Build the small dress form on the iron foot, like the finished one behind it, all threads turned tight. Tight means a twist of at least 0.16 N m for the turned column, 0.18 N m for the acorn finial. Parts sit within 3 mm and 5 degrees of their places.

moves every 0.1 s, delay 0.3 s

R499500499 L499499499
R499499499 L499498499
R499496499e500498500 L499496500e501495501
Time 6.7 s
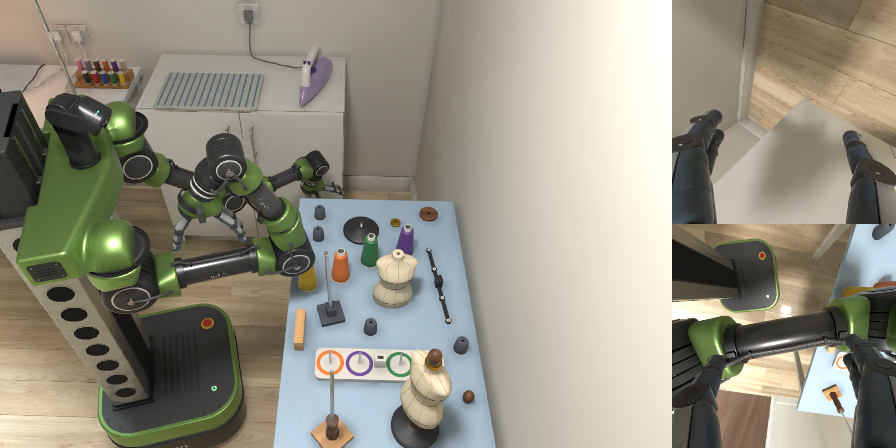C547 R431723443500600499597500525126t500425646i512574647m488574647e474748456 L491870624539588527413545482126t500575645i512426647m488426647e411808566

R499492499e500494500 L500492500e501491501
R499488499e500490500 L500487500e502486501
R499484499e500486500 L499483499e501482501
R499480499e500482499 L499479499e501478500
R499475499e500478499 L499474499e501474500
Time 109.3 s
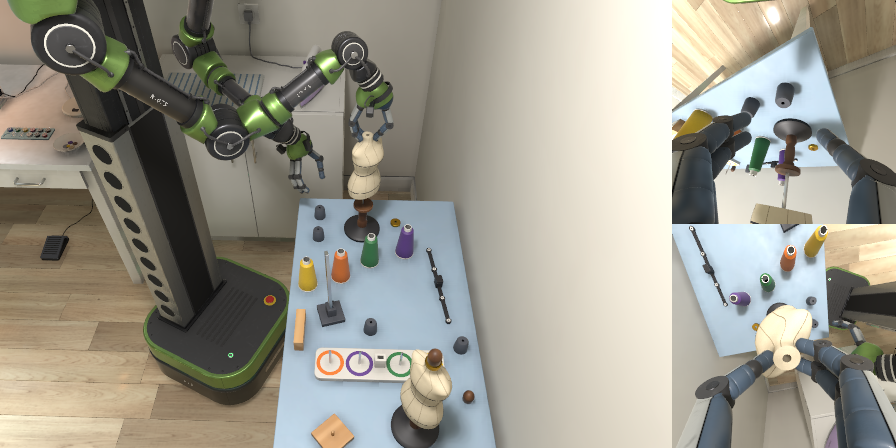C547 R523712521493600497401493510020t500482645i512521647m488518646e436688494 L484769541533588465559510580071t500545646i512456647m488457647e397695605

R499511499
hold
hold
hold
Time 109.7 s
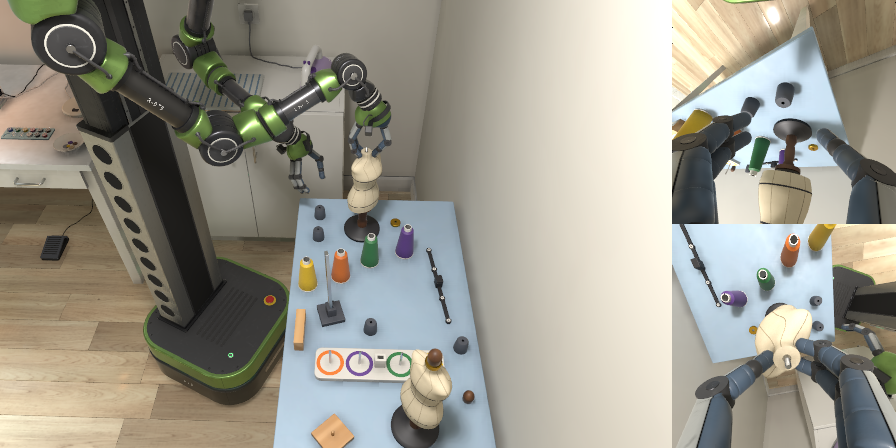C547 R523724521493600497401494510020t500482645i512521647m488518646e432691492 L484769541533588465559510580071t500545646i512456647m488457647e397695605

Rt500516494i500485494m500485494
R499499498t500505498i500495498m500495498 L500498500t500496500i500504500m500504500
R499496498t500499500i500501500m500501500 L502489501499496500500t500489500i500512500m500511500
R498490498t500498500i500502500m500502500 L505477502497491501500t500496500i500503500m500503500
R498479499t500497500i500503500m500502500 L510461503494483502500t500498500i500502500m500502500
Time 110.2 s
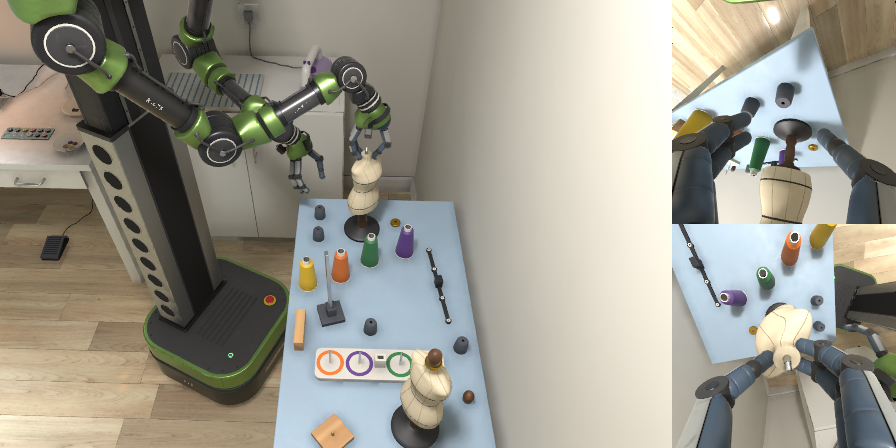C547 R523724521494600497401494510021t500482645i512521647m488518647e432691492 L484769541533588465559510580069t500544646i512457647m488457647e397695605

R499468499500501500500t500496500i500504500m500503500 L514449504491477503500t500499500i500501500m500501500
R499462498501506499500t500492500i500506500m500507499 L518440503487471503500t500492498i500507499m500506499
R498462496502512499500i500503500 L521436502484468502500t500497500i500503500m500503500
R498467492503521498500m500504500 L524438500481466501500t500496500i500503500m500503500
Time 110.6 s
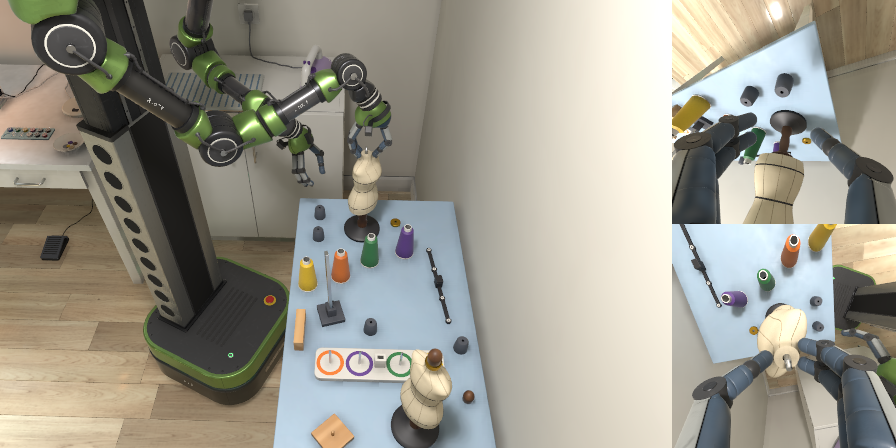C547 R523720520494600497401494510028t500478645i512525647m488522647e433690493 L487759542536587466547515587058t500538646i512463647m488463647e396695603

R498474487505527497500t500498500 L526441499479465500500t500491498i500507499m500507499
R498484480505532496500 L529447499478465500500t500498500i500502500m500502500
R497491475506534496500 L531452499477465499500t500502500
R496500471506535496500 L533458499477465498500t500505501
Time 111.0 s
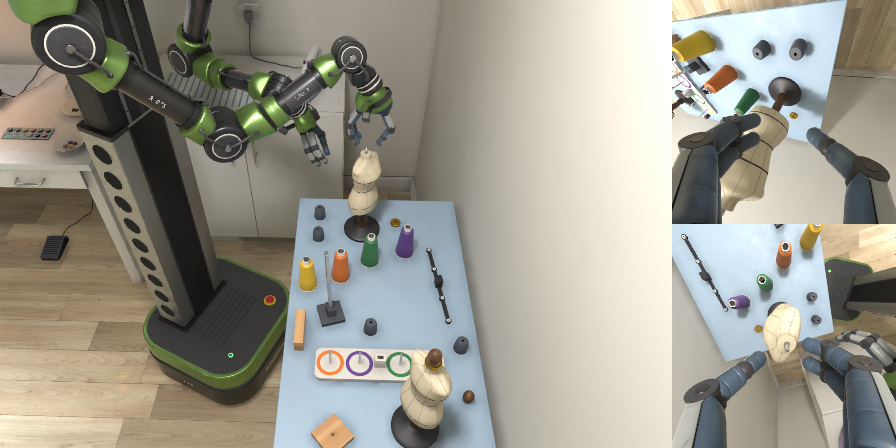C547 R523709519495600501404495527039t500472645i512528647m488528647e436688493 L495740542547581465514533593045t500531645i512468646m488468646e396698595

R496506468505535496500 L535463500477465498500i500498500
R495513466505535496500 L537468501477465497500i500499500
R495519465504535497500 L539472502477465498500
R494525464504536497500 L540477504477465498500
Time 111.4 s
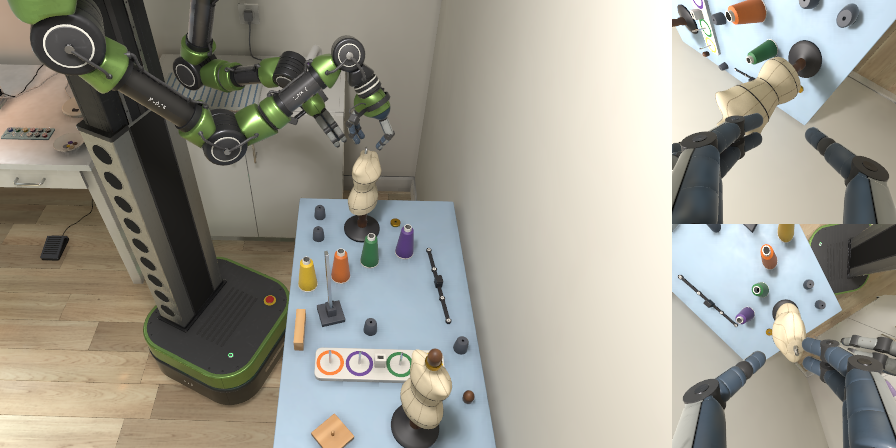C547 R523708511501600508420496560039t500471645i512528647m488528647e435690490 L506726542562571466480555581047t500533645i512469647m488469646e403703586

R494529464503536496500 L541481505477465499500
R494534464503536495500 L542487506477465500500
R493538465502535495500 L543491506478465501500
R493541466502535494500 L542497506478465502500
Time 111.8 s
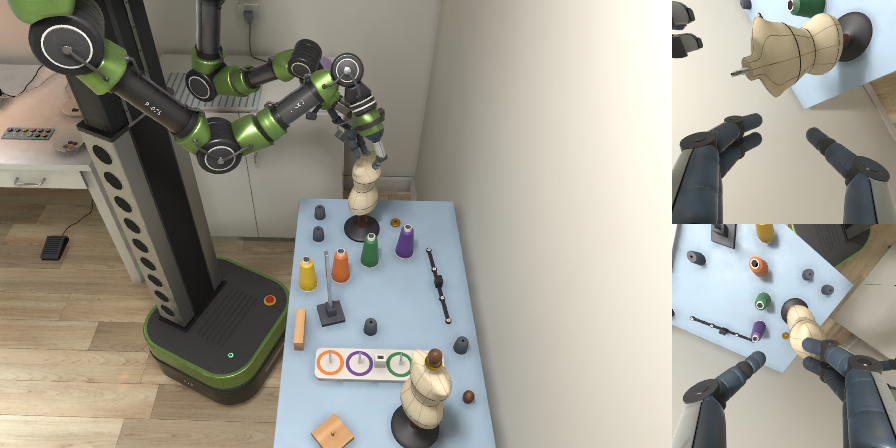C547 R522714501507599511444495583039t500471645i512528647m488528647e433692487 L517719543573563474458571556047t500533645i512468647m488469646e410706580

R492543467501535494500 L542501506478465503500
R492546468500535493500 L541507506478465505500
R492548469499535492500 L540512506479465507500
R492549471498534490500 L538519505479465509500
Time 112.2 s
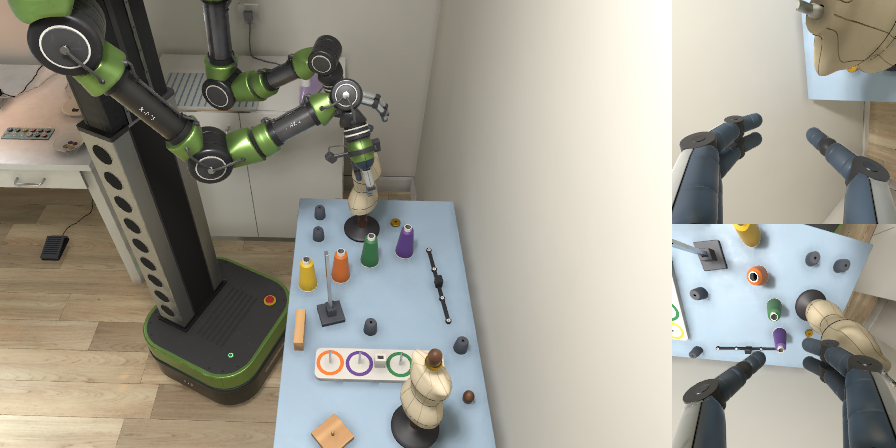C547 R521726490517598509479494598039t500471645i512528647m488528647e428695483 L531716545580559489443580519048t500533645i512468647m488469646e422708573

R493550472497534488500 L536524503479465511500
R492549473496532487500 L533530500479466513500
R492547475496530487500 L529535498480467515500
R493539479496525488500 L524541495480468518500
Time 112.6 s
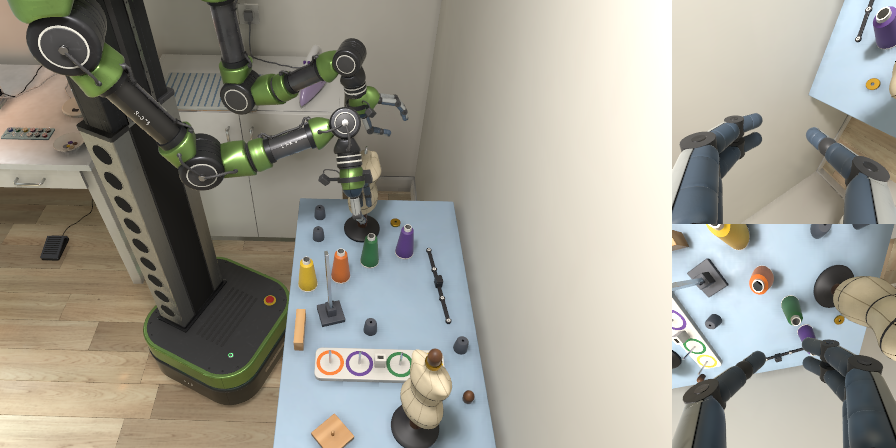C547 R519743479529596499521495598039t500471645i512528647m488528647e422699480 L546722547575566506438573472048t500533645i512468647m488469646e438708568

R494531483497520490500 L520546492481468519500
R496519489498513494500 L515551488481469521500
R497510494 L510555484482470522500
L504560480483471524500
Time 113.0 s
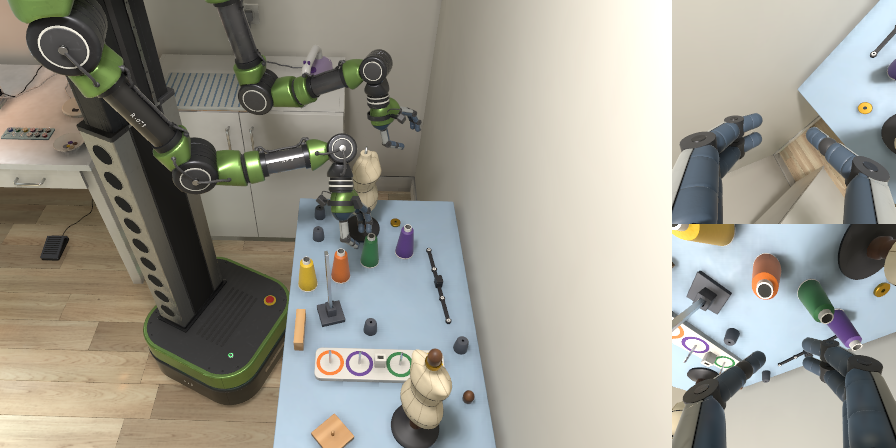C547 R517755473537592487545494589039t500471645i512528647m488528647e420700479 L553733547561578514442556441048t500533645i512468647m488469646e448707566

L498563476484472524500
L492565473485474524500
L487565472487477522500
L484563471489481519500
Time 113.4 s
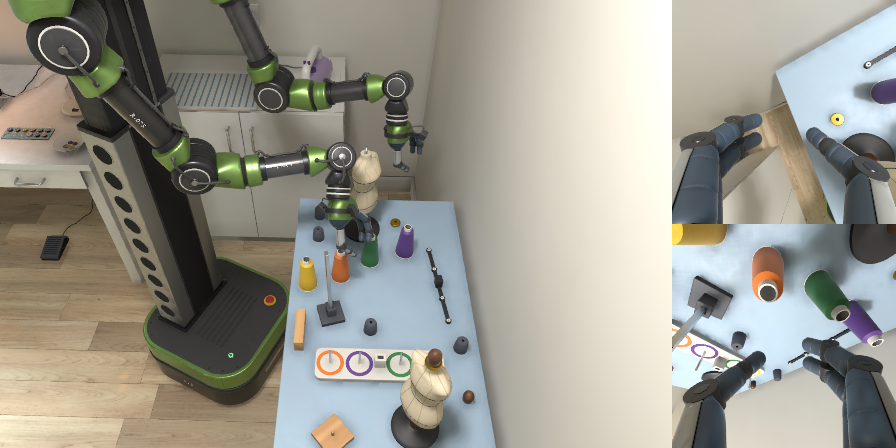C547 R517759471539590482553494585039t500471645i512528647m488528647e419700479 L557751542535593513455529415048t500533645i512468647m488469646e459704565

L482559473491485516500
L483548477493489512500
L486536482496493507500
L490523488498496504500
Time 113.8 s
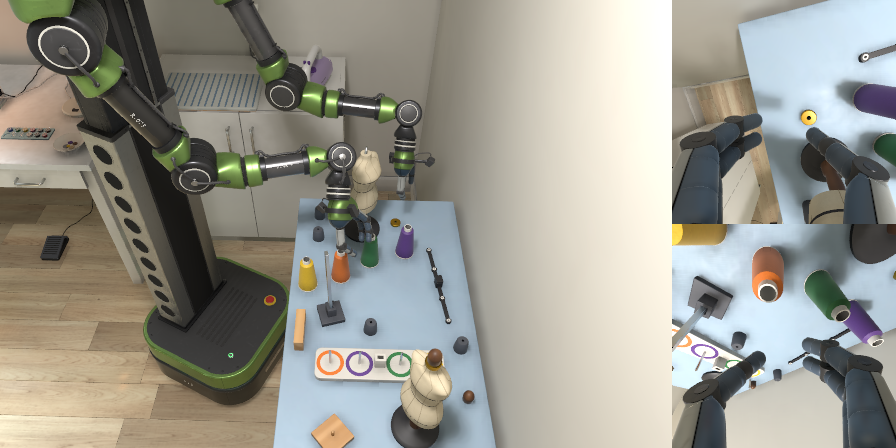C547 R517759471539590482553494585039t500471645i512528647m488528647e419700479 L552774532508600505475507403048t500533645i512468647m488469646e469701563

L493514493499498502500
hold
hold
L499500499
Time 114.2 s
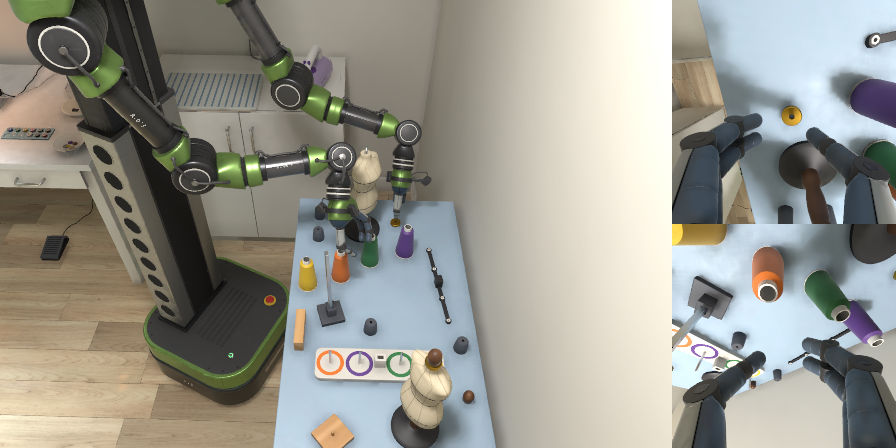C547 R517759471539590482553494585039t500471645i512528647m488528647e419700479 L549784527500600502481502402048t500533645i512468647m488469646e472699561

hold
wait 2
L498505496
L498511494
L498520493
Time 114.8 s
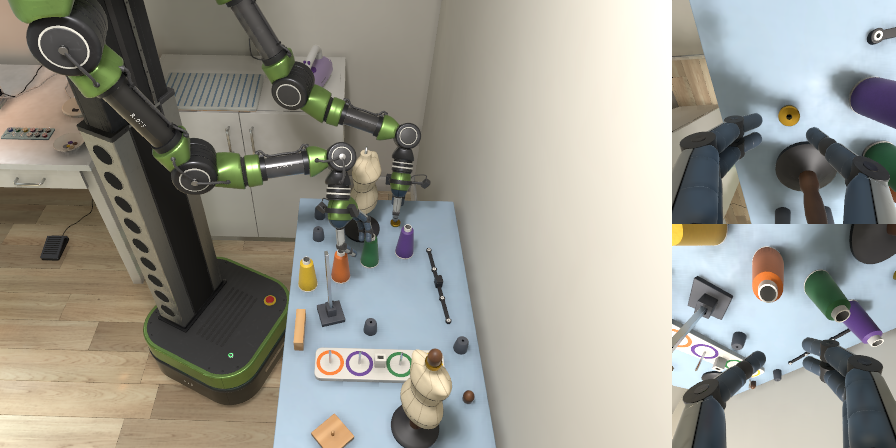C547 R517759471539590482553494585039t500471645i512528647m488528647e419700479 L548785527500600501481501402048t500533645i512468647m488469646e472699561

L499524494
L498525497
L498522498
L498515499
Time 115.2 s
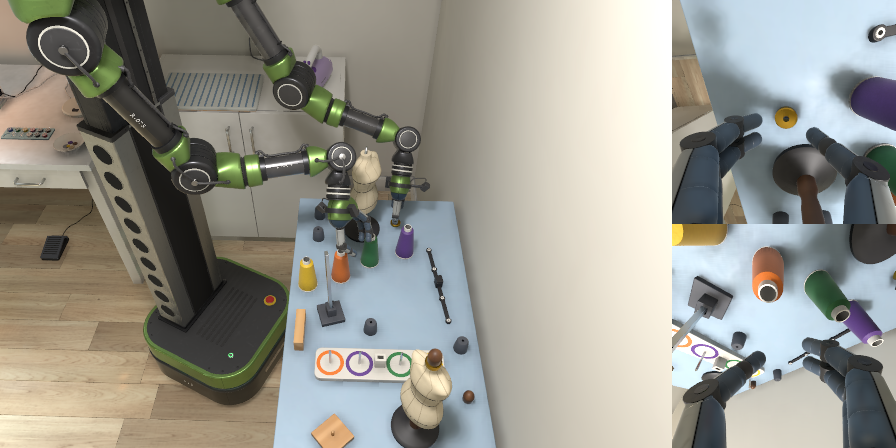C547 R517759471539590482553494585039t500471645i512528647m488528647e419700479 L548789525500600501481501402048t500533645i512468647m488469646e475697560

hold
hold
Lt500496500i500504500m500504500
Lt500489500i500512500m500511500
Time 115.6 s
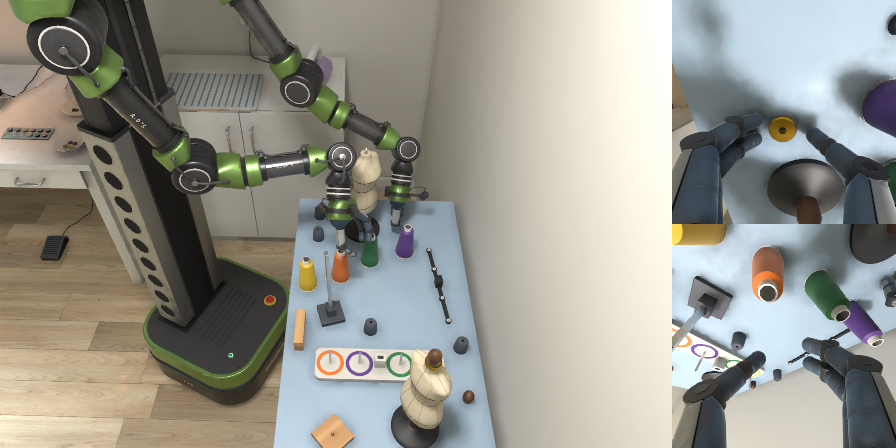C547 R517759471539590482553494585039t500471645i512528647m488528647e419700479 L548795525500600501481501402047t500533645i512468647m488469646e479695559

Lm500511500
L498501501t500489500i500511500m500510500
Lt500497499i500502499m500502499
Lt500492497i500505498m500505498
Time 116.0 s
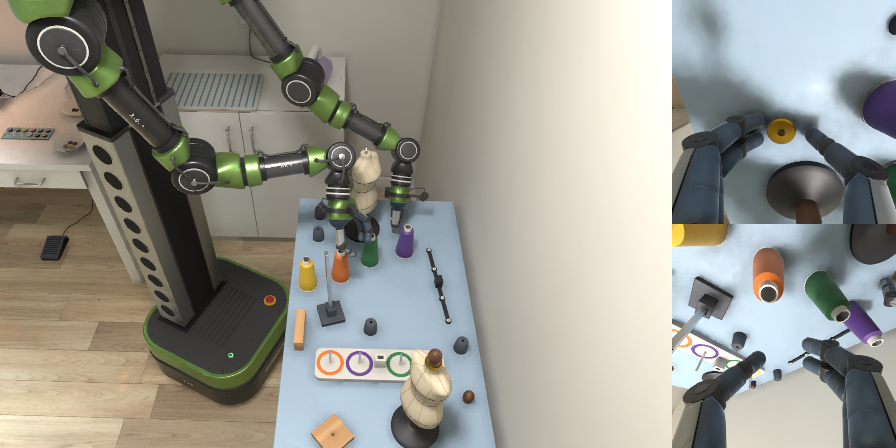C547 R517759471539590482553494585039t500471645i512528647m488528647e419700479 L548795524500600501481501402040t500530645i512472647m488473646e479695559

Lt500488496i500508497m500508497
Li500509498m500509498
L498498501
L498490500i500508498
